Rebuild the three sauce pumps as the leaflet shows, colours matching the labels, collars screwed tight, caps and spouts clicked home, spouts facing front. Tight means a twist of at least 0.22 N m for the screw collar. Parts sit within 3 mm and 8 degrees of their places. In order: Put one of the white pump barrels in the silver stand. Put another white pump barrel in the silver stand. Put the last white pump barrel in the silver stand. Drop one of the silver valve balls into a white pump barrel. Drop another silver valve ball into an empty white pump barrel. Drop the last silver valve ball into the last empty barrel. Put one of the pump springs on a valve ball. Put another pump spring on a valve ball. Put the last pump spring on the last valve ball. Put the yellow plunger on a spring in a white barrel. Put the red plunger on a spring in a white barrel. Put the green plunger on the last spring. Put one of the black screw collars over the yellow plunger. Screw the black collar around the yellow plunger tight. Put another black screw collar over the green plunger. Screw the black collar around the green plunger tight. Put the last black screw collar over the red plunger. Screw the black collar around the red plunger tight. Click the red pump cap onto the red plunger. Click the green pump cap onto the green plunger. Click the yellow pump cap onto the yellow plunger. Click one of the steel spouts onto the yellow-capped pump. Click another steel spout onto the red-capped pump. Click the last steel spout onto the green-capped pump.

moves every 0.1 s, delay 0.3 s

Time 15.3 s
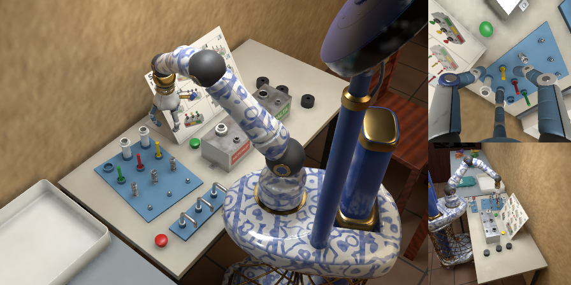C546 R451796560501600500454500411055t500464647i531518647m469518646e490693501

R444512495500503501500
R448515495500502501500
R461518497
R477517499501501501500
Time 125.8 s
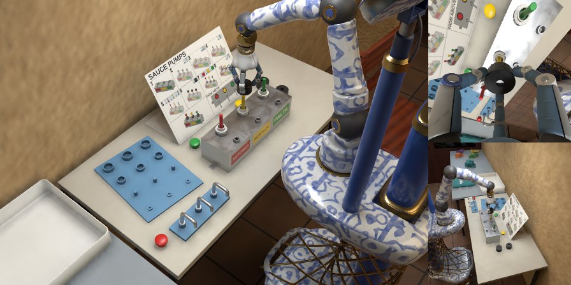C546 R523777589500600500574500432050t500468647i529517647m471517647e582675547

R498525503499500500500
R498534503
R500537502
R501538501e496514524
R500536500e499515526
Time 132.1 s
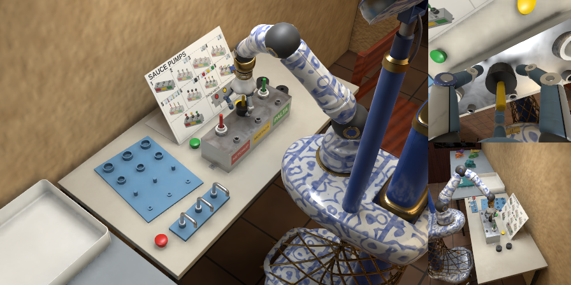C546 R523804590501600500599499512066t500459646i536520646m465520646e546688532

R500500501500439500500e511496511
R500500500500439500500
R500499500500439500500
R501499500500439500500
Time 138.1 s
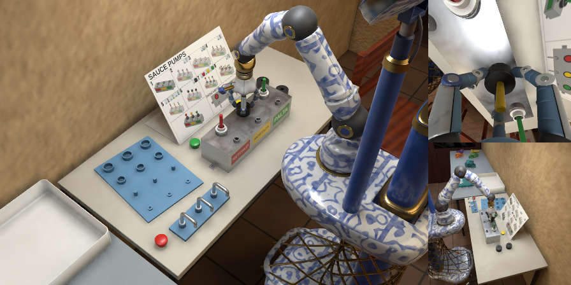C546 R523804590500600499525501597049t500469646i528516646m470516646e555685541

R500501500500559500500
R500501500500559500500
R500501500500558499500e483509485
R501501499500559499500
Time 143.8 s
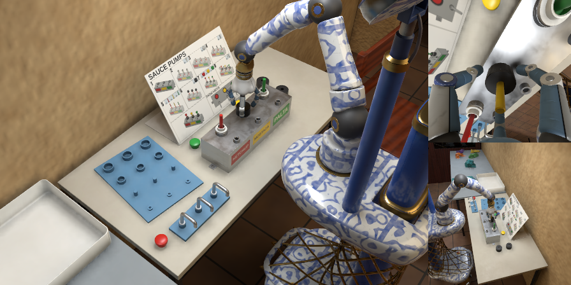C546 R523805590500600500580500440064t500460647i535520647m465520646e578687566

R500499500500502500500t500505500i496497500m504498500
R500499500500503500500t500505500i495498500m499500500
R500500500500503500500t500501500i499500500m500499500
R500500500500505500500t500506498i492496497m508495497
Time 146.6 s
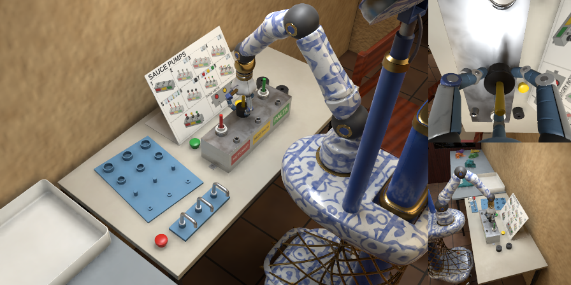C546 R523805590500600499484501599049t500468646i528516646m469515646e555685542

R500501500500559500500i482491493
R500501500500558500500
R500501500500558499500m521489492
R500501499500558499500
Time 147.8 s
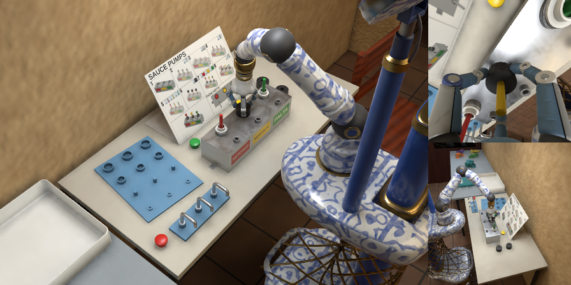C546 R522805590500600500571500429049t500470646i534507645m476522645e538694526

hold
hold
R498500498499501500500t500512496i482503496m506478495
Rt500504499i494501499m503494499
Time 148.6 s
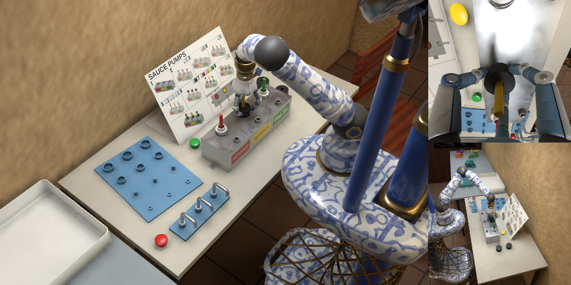C546 R523805590500600500536500407051t500467647i532508646m479526645e536696524

R500485499500489500500t500495500i502506500m493501501
R500471499500479500500t500488499i506512500m487500501
R501458500500469500500t500487500i509514500m484499501
R503452501500462500500t500491500i506510501m488498501
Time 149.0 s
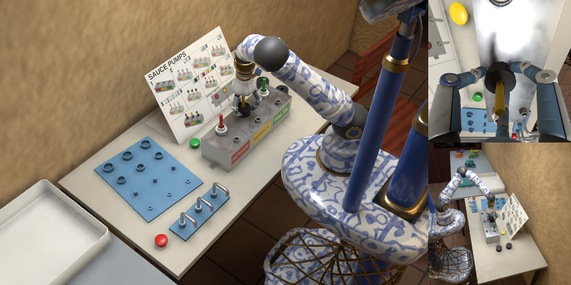C546 R523804590500600500537500407057t500465647i536510646m476527645e538695524

R512455505500457500500m492498500
R523464510500454499500
R535479515500452499500i499500500m498499500
R542493519499452500500i499500500
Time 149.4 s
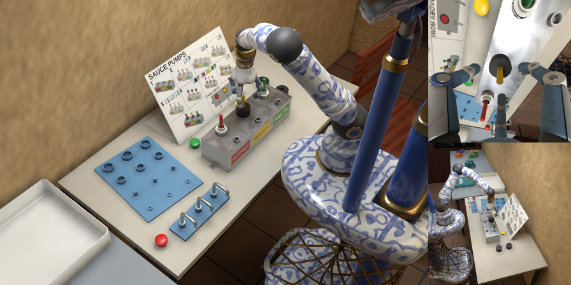C546 R523787590500600500575501434080t500452647i543523647m461526646e550684523

R544503523499451500500
R542508526500451500500
R538512529501450500500
R535515531501451500500
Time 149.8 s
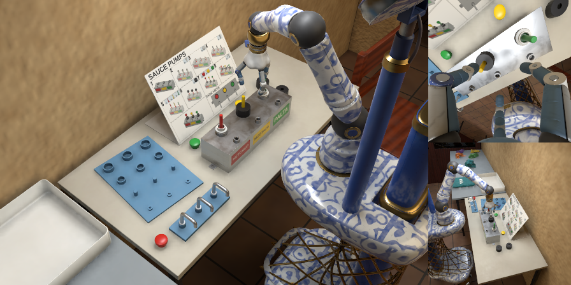C546 R538780597500600499600500497081t500451647i542524647m458524646e562677531

R531519534500451500500
R527521536500451500500
R523523538501450500500
R520525539501450500500
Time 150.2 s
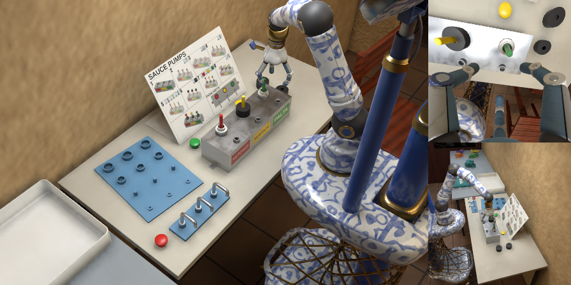C546 R554785609500600500578500563081t500451647i542524647m458524646e566679544

R516527540501450500500
R512529539501450500500
R509531537501451500500
R507534535501451500500
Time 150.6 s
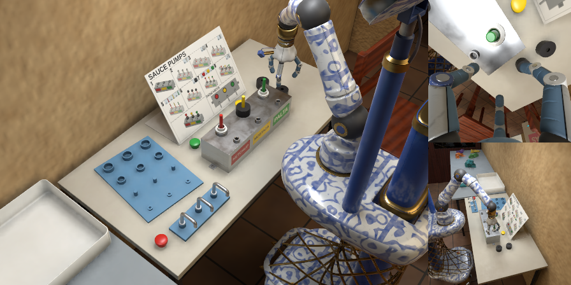C546 R563795625500600499517501598081t500451647i542524647m458524646e568687561

R506538531501451500500
R504539525501454501500
R502533515501468501500
R500524507501484500500
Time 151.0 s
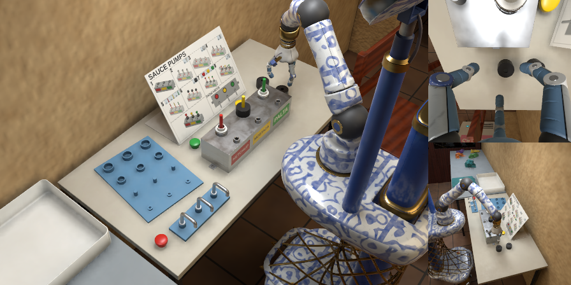C546 R567809640501600499449501586081t500451647i542524647m458524646e573699577

R499513502501494500500
hold
hold
R500500500500500500500
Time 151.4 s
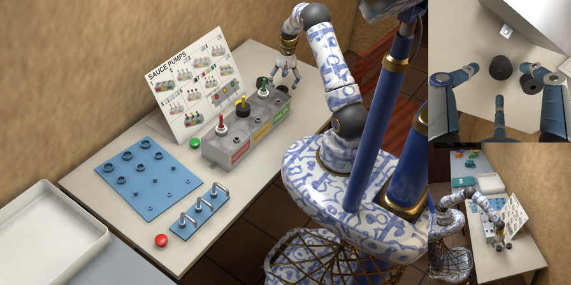C546 R567822646500600499420500560081t500451647i542524647m458524646e575707584

hold
hold
hold
R499505498t500505500i496498500m504497500
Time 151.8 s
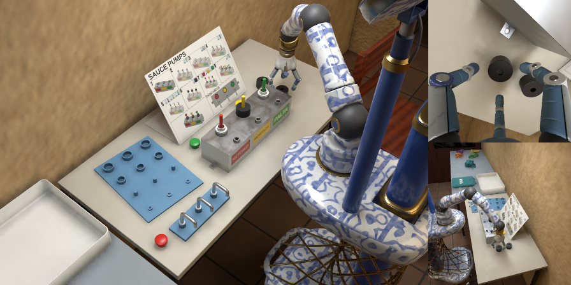C546 R567822646500600500419500559081t500451647i542524647m458524646e575707584

R498510498
R498515499t500505500i495498500m504498500
R499517499t500505500i495498500m504498500
R500516499t500505500i495497500m504498500
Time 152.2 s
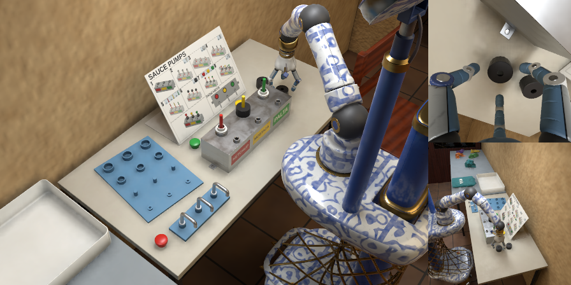C546 R567825646500600500419500559075t500455647i540523647m460523646e575708585

R500511500t500505500i496497500m504498500
R500505500t500505500i495497500m504498500
Rt500505500i495497500m504498500
Rt500505500i495497500m504498500
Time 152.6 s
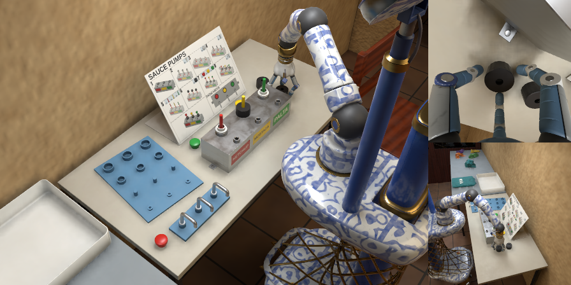C546 R567831645500600500419500559064t500460647i535520647m465520646e574712587

Rt500505500i495497500m504497500
Rt500505500i495497500m504497500
Rt500501500i499500500m504497500
Rt500503499i495497498m504498499
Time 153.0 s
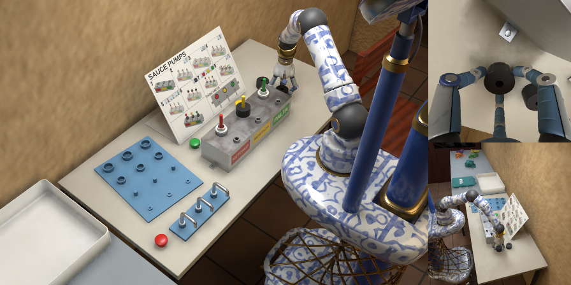C546 R567831645500600500419500559054t500466647i530517647m469518647e574712587

Rt500507498i491495497m508496498
Rt500509497i489493496m510495497
hold
R500498500500498500500
R500488499500490500500m510494497e499493495
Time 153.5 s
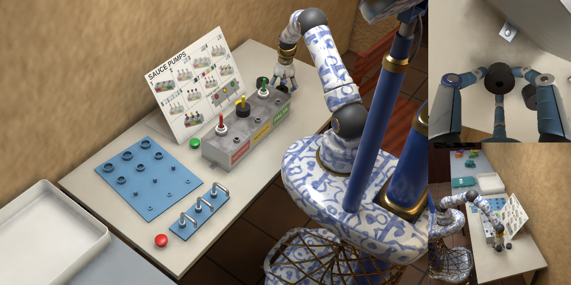C546 R567831645500600500419500559051t500467647i528516647m470517647e574712587

R499477498500479500500e503485491
R497466496500466500500
R495460494500456499500
R493458490500452499500
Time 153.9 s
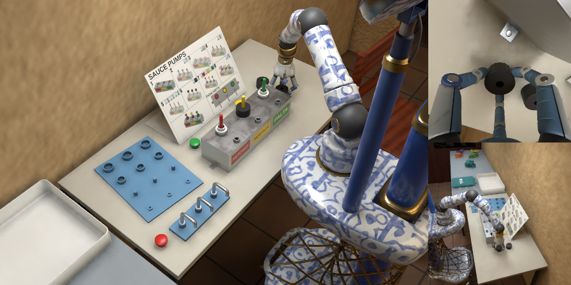C546 R567828645500600500414500551050t500468646i528516647m470517647e575709585

R490459487500451500500
R489460485500451500500
R488461484500450499500
R486462482500450499500
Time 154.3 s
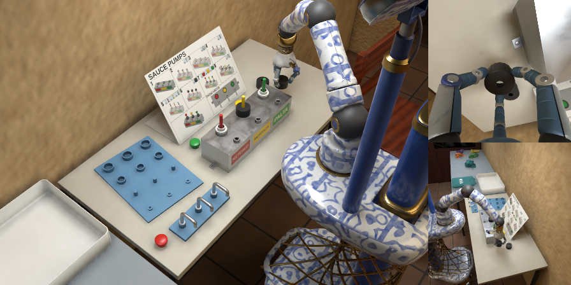C546 R564812642500600500400500491050t500468646i528516647m470517647e581697578

R485464480499451499500
R484465479499451500500
R484466478499451500500
R482467477499451499500
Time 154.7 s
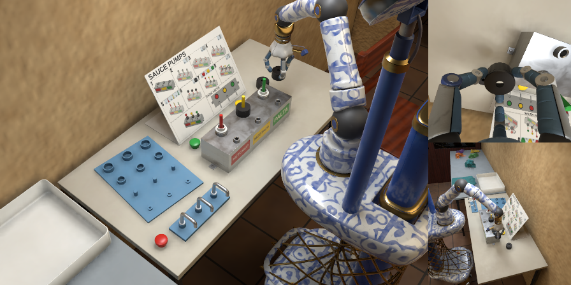C546 R559796635500600501431501427050t500468646i528516647m470517647e586688569

R481469475499451499500
R480474474499452500500
R481480474499455500500
R484492479500469500500
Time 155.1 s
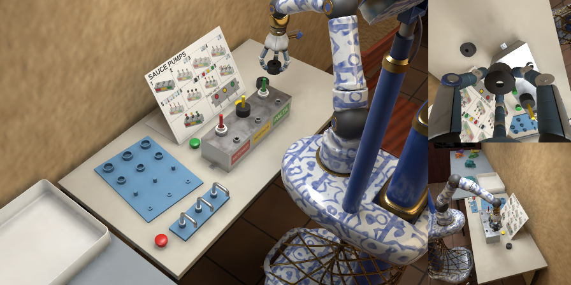C546 R552782625501600501496501400050t500468646i528516647m470517647e589681561

R489503486500484500500
R495506493499494500500
R498503498
hold
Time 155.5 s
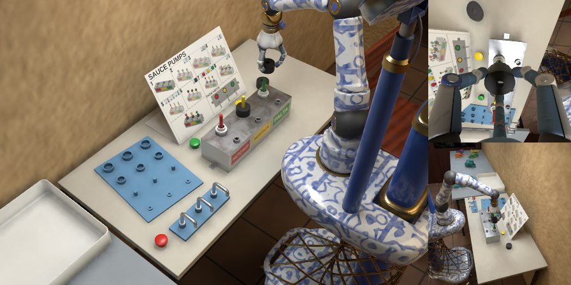C546 R545775616500600501548501412050t500468646i528516647m470517647e590678556

hold
hold
hold
hold
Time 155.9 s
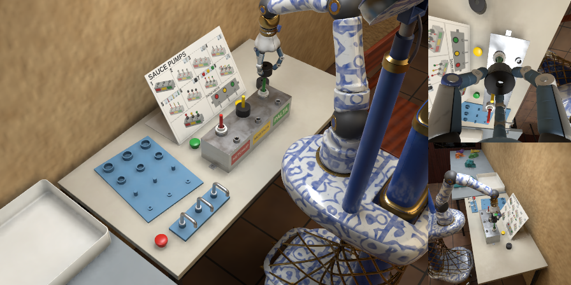C546 R544777614500600500551500414050t500468646i528516647m470517647e589679557

R500512501
R500526502
R500535502
R500537501e499511519
R500537500e500512519
R500537500e501514520
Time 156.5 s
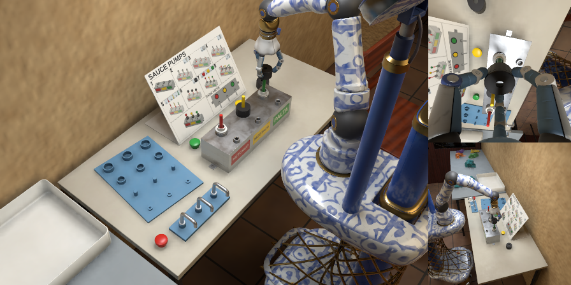C546 R544784615500600500551500414050t500468646i528516647m470517647e588681561

R500531500e502513517
R500523500e501510513
R500511500
hold
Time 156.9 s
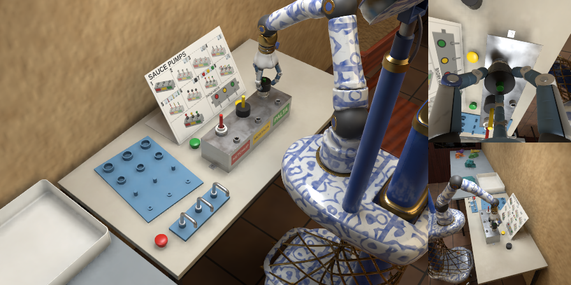C546 R544799615501600499551499414050t500468646i528516647m470517647e588687569

hold
R500502500500511500500t500509498i487493496m512494496
R500502500500524501500t500514496i481489493m519490493
R499502500500540501500t500515495i480489492m519489492
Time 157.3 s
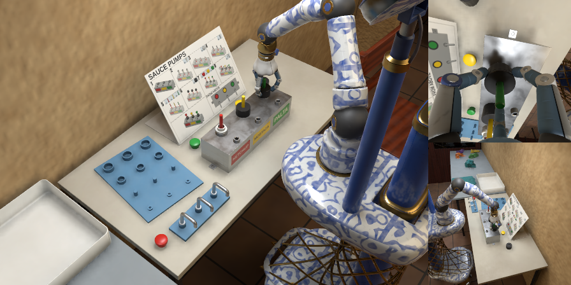C546 R544803615500600500550500414050t500468646i528516647m470517646e588688571

R499502500500553500500i479489492
R499501500500560500500
R499501500500561500500
R499501500500561501500
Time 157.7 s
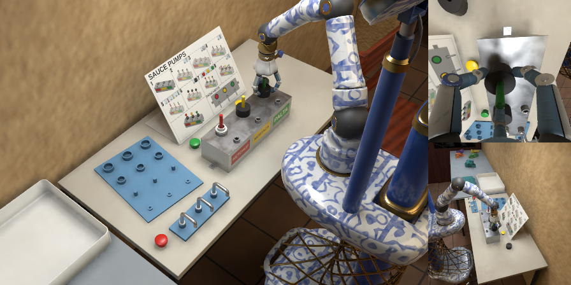C546 R544803615500600500511500401049t500469646i529516646m472518646e585687569

R499501500500561501500
R499501500500561501500
R498501500500561500500
R498501500500561500500i479491492m517488493
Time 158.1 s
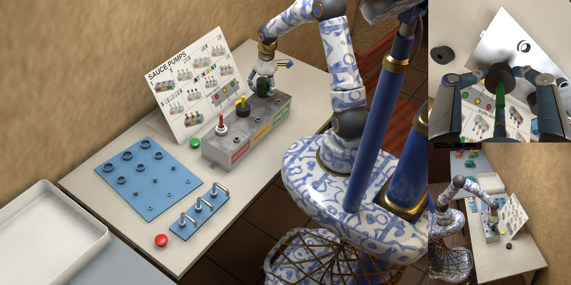C546 R544803615500600500431500427049t500469646i529515646m472518646e579686565

R499501500500561501500
R499501500500561501500
R499501501500561501500
R499501501500562500500
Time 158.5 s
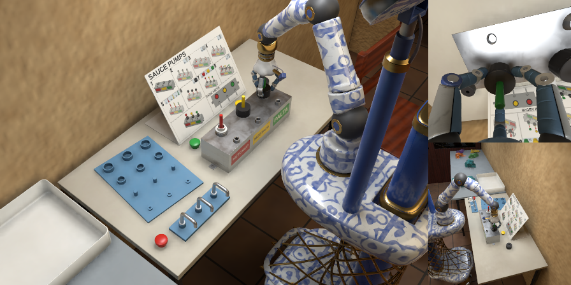C546 R544804615500600500400501506049t500468646i528515646m471517646e573686562

R499501501500562500500
R499501501500562500500
R499501500501561500500
R499501500501561500500
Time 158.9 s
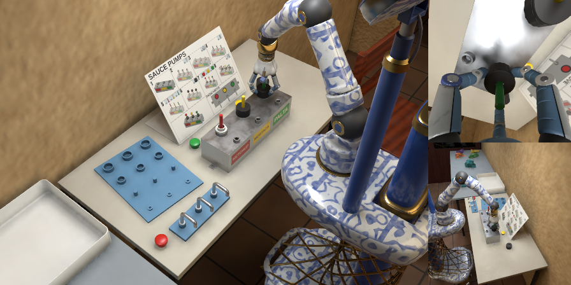C546 R544804615500600499441501581049t500468646i528516646m471517646e567686559

R500501500500561501500e481505490
R500501500500561501500
R500502500500561500500
R500502499500561500500
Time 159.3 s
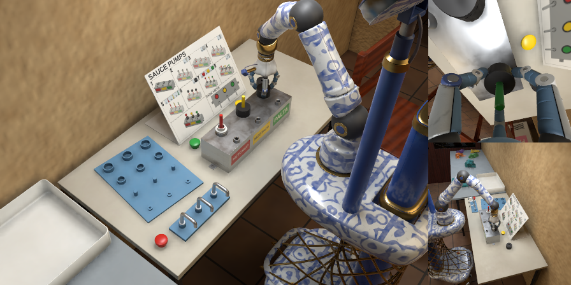C546 R544804615500600500524500597049t500468646i528516646m471517646e560688555

R500501499500561500500
R500502499500562500500
R500502499499562500500
R500502498499561500500
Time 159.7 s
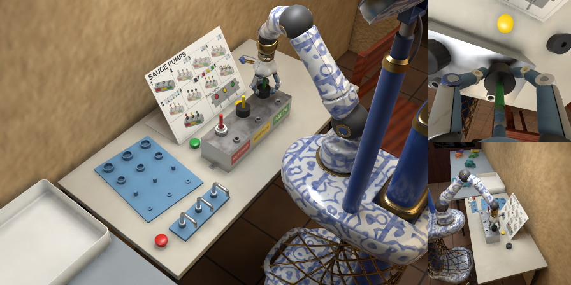C546 R544804615500600500590500544049t500468646i528516646m471517646e553691551

R500502498499562500500m519490493
R499502498500561500500
R499502498500561500500
R499502498499561500500
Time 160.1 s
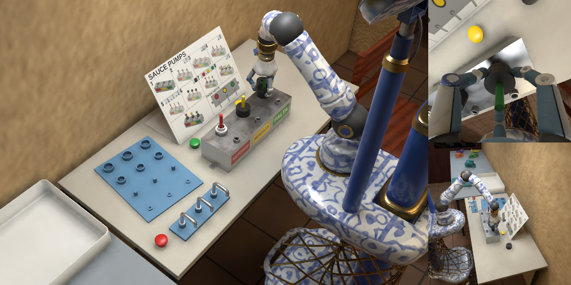C546 R544804615500600500591500460049t500468646i528516646m471517646e546695548

R499502498499558500500
R499502498499537500500
hold
hold
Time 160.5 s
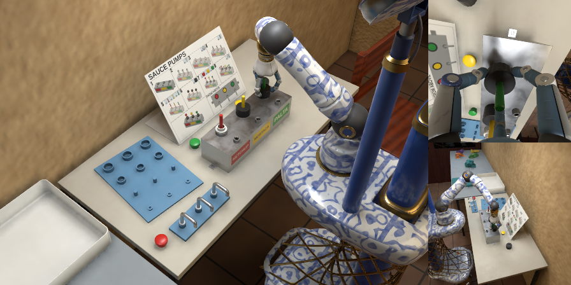C546 R544804615500600500528500404049t500468646i528515646m471517646e539700545

hold
Rt500508498i489496497m509495497
Rt500501500i499500500m501500500
R499501498500498500500t500499500i501500500m499500500
R499501498500496500500t500499500i501501500m499501500
R499501499500487501500t500499500i501501500m498501500
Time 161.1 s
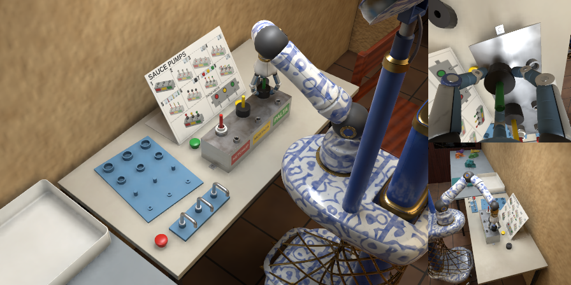C546 R544804615500600500506500400050t500467646i529515646m471517646e538701544

R499501500499476501500t500498500i502502500m498502500
R499500500500460500500t500494499i506504500m495503500
R499499500500447500500t500493499i505503500
R500498500500440500500t500496500m497502501
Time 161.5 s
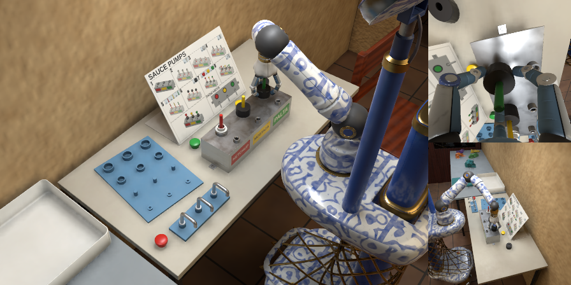C546 R544804615500600500525500403056t500464647i531517646m469518646e540700545

R501499500500438500500i501501500e516489507
R500500500500438500500i500501500
R500499500500439501500
R500499501500439501500
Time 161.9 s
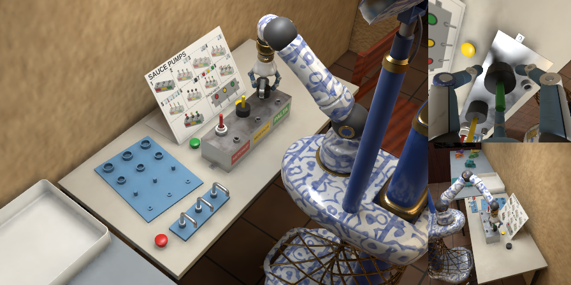C546 R544804615501600500587499451066t500458646i535520646m465521647e546695548

R500499500500438500500
R499500500501439500500
R500500500500439500500
R501499501500439500500
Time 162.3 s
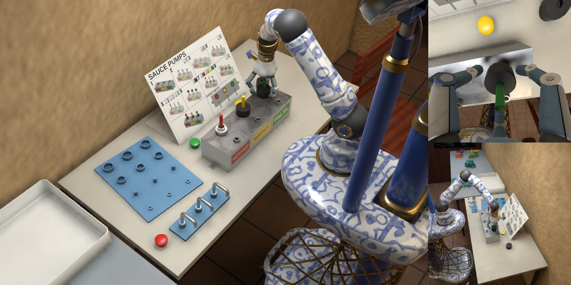C546 R544804615500600500593500537066t500459646i535520646m465521647e553691552

R501499501500438500500
R500500500500439500500
R500500500500439500500
R500499500500439500500
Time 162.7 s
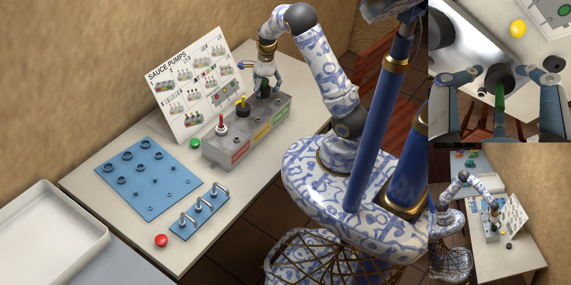C546 R544804615500600500530500595066t500459646i535520646m465521647e560688555

R500499500500439500500
R500500500500439500500
R500500500500439499500
R501500500500438499500
